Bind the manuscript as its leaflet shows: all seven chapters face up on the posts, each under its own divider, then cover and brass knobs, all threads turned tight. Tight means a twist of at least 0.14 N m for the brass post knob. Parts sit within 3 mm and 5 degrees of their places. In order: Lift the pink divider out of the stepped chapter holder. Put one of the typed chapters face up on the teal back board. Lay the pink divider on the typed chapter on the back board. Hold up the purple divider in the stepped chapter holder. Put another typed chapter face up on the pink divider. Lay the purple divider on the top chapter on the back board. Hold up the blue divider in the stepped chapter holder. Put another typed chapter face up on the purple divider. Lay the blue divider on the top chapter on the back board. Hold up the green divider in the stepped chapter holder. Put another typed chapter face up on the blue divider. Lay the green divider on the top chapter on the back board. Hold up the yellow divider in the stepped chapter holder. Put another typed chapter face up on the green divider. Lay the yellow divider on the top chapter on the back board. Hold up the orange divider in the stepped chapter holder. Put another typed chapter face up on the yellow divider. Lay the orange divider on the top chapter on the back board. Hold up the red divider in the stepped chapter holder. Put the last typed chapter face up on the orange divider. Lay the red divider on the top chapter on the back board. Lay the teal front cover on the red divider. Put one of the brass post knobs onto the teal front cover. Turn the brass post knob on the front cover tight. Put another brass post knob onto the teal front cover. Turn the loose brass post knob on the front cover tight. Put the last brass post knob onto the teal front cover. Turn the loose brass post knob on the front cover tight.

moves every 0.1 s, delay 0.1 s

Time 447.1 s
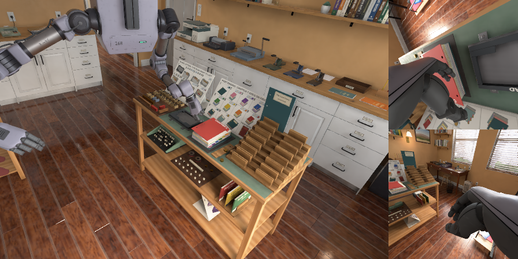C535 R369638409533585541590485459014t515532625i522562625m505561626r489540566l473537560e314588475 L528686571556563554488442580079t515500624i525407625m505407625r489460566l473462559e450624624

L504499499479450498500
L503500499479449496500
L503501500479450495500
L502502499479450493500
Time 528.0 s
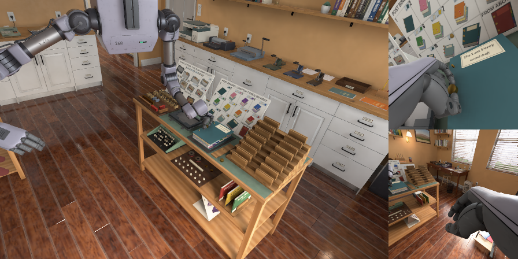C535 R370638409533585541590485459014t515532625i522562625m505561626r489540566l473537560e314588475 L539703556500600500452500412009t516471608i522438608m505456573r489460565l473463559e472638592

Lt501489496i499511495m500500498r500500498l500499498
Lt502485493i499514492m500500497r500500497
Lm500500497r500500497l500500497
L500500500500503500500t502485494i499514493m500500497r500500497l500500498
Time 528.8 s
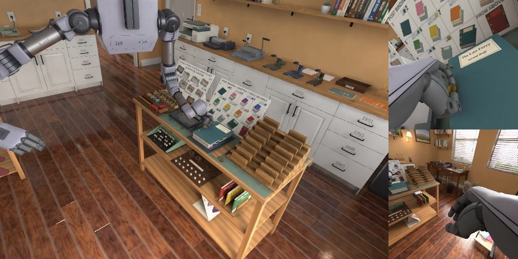C535 R369638410533585541590485460014t515532625i522562625m505561626r489540566l473537560e314588475 L539703556500600501444501417007t516469608i522439609m505456568r489460560l473462555e471638594

L500500500500510500500t502479490i499520488m500500497r500499497l500499498
L500500499500510500500m500500497l500499498
L501500499500510500500r500499498l500499498
L500500500500507500500t500479489m500499498
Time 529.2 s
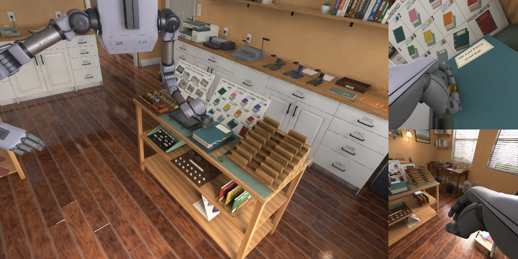C535 R369638410533585541590485460014t515532625i522562625m505561626r489540566l473537560e314588475 L539703556500600501434500425007t518469608i522439610m505456564r488459557l473461552e469638596

hold
L500500499500499500500
hold
hold
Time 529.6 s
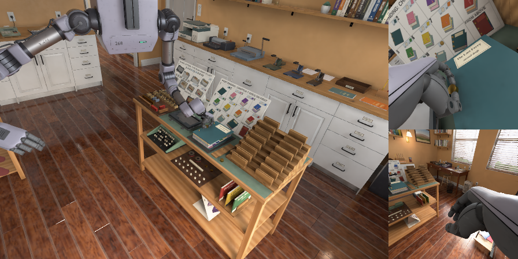C535 R369638410533585541590485459014t515532625i522562625m505561626r489540566l473537560e314588475 L539703556500600501432501427008t518469608i522439610m505455563r488458556l472460551e468637597

L500500500
hold
Lt500487494i499513493r500499500
Lt500498499i500503499r500499500
Lt500501500i500499500r500501500
Lr500501500
Lt500501500i500499500
Lt500501500i500499500
Lt500505500i500496500
Lt499509500i501491499m500501505r500501504l500501503
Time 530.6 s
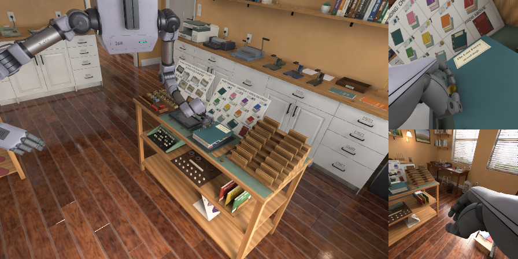C535 R369638409533585541590485459014t515532625i522562625m505561626r489540566l473537560e314588475 L539703556500600501432501427011t518472609i522437610m505455563r488458556l472460551e468637597

Lt499506500i501493500m500502507r500501505l500502505
Lt498502500i500497500m500502508r500500507l500502505
L500497500m500500506r500501506l500501504
L500491500t499499500m500499504l500500503
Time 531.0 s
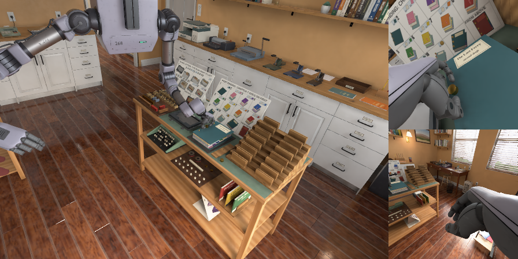C535 R369638409533585541590485459014t515532625i522562625m505561626r489540566l473537560e314588475 L539703556500600501432501427020t516478609i523430610m505457571r489459562l473463557e468637597

L500483500r500501503
L501474499
L502469494500502500500m500500501l500500501
L506469484500506500500t500497499i500503499m500501500r500500499l500500499
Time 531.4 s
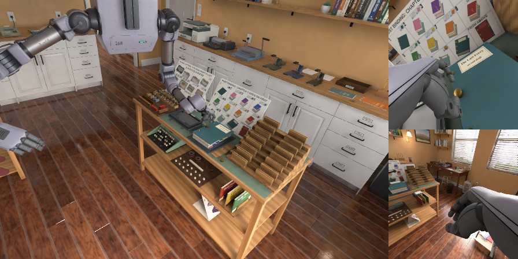C535 R369638410533585541590485459014t515532625i522562625m505561626r489540566l473537560e314588475 L539694556500600501431501427020t515477609i523430610m505456573r489460566l473462559e468637599

L510471471500510500500t500500499i500501500m500500501r500499500l500500501
L514472457500515500500t500499500
L517476448500519500500r500500501l500500501
L519483444500521500500
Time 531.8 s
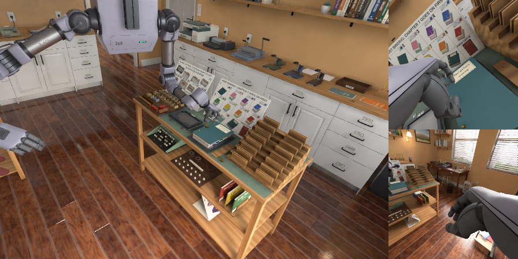C535 R369638410533585541590485459014t515532625i522562625m505561626r489540566l473537560e314588475 L543682542500600501420500440018t515476608i523431610m505456574r489459566l473462560e470638591

L519492444500522500500
L519504444499522500500
L518516445499521500500
L518526446499521500500
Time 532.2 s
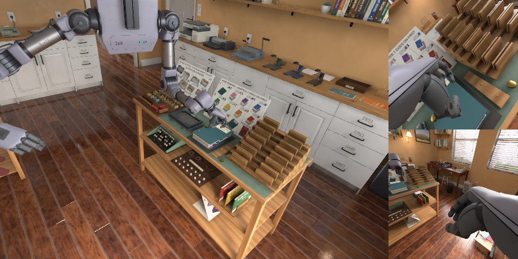C535 R369638410533585541590485459014t515532625i522562625m505561626r489540566l473537560e314588475 L551681518500600501405500468017t516476608i523431610m505456574r489460567l473462560e474639574

L517531451499520500500
L515533455499519500500
L513530462499516500500
L508521474498511500500
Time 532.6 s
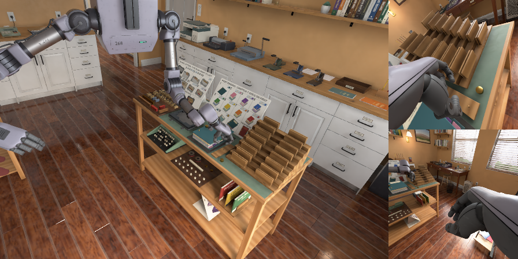C535 R369638410533585541590485459014t515532625i522562625m505561626r489540566l473537560e314588475 L558693498499600502400500496017t516476608i523431610m505456575r489460567l473462560e481636561

L505513486498507500500
L502507495
hold
hold
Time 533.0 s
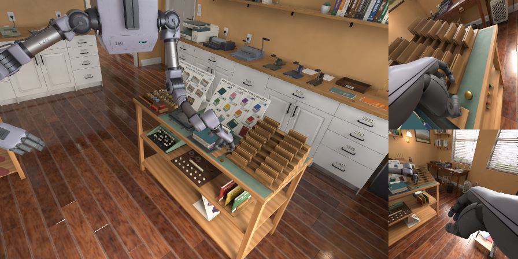C535 R369638409533585541590485460014t515532625i522562625m505561626r489540566l473537560e314588475 L559697492499600500400499505017t516476608i523431610m505456574r489460567l473462560e485634556

hold
hold
L500506498
L501513497500499499500
L501516496
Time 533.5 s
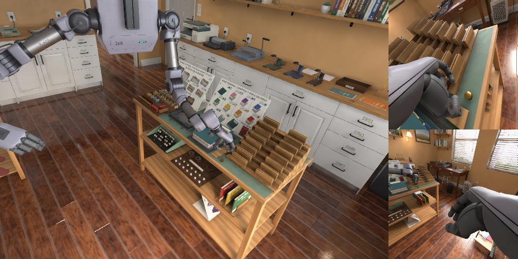C535 R369638410533585541590485459014t515532625i522562625m505561626r489540566l473537560e314588475 L559698492499600500400499504017t516476608i523431610m505456575r489460567l473462560e485634556

L500514496
L500509497
hold
hold
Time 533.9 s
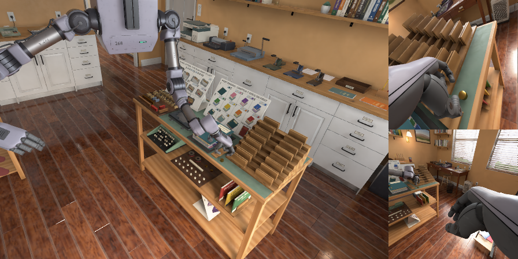C535 R369638409533585541590485459014t515532625i522562625m505561626r489540566l473537560e314588475 L560704490500600500400500504017t516476608i523431610m505456575r489460567l473462560e486633553

hold
L500509500
L500518500
L500523500
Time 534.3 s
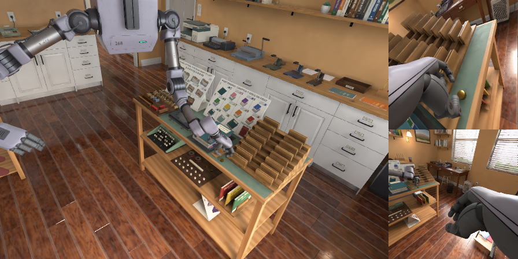C535 R369638409533585541590485459014t515532625i522562625m505561626r489540566l473537560e314588475 L560707490500600500400500504017t516476608i523431610m505456575r489460567l473462560e486633552

L500523500500500500500
L500518500
L500511500
hold
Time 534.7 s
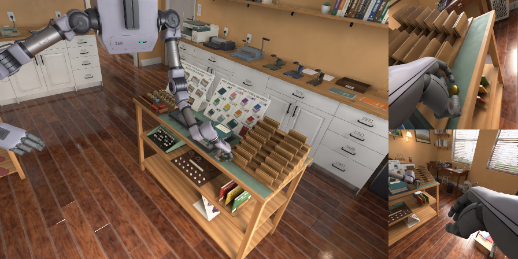C535 R369638409533585541590485459014t515532625i522562625m505561626r489540566l473537560e314588475 L560715490500600500400500504017t516476608i523431610m505456575r489460567l473462560e489631549

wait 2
Lt500499500i500502500
Lt500495500i500505500
hold
Li500505500
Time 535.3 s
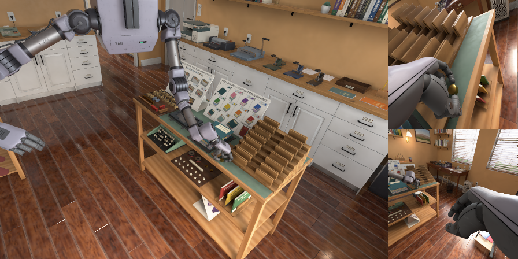C535 R369638409533585541590485459014t515532625i522562625m505561626r489540566l473537560e314588475 L560715490500600500400500504015t516474608i523433610m505456575r489460567l473462560e490630548

Li500505500
Lt500499500i500505500
Lt500502499i500501499
Lt501498498i500503498m500500498r500500498l500500498
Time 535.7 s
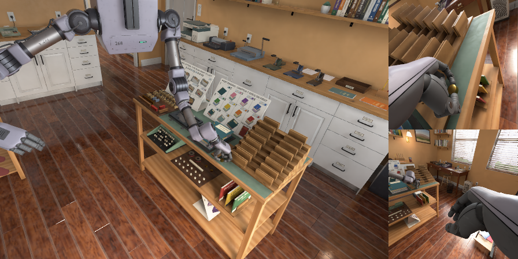C535 R369638409533585541590485459014t515532625i522562625m505561626r489540566l473537560e314588475 L560715490500600500400500504009t515471609i522439610m505456575r489460567l473462560e490630548

Lt501494498i500505497m500500497r500500497
Lt501493498m500500497r500500497l500500497
Lt500492498i499507497m500500497r500500497
Lm500500497r500500497l500500498
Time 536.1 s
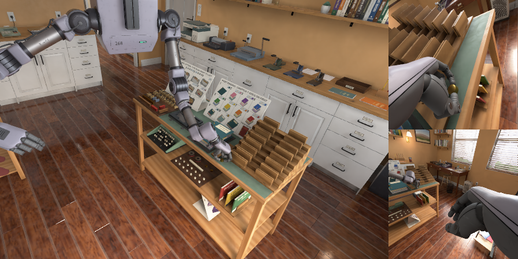C535 R369638409533585541590485459014t515532625i522562625m505561626r489540566l473537560e314588475 L560715490500600500400500504008t516471608i522439609m505456572r489460564l473462558e490630548

Li500508497m500500497r500500497l500500498
Lt501492498m500500497r500500497l500500498
Li499509496m500500497r500499497l500500498
L500499500t502492497m500500497r500499497l500499498
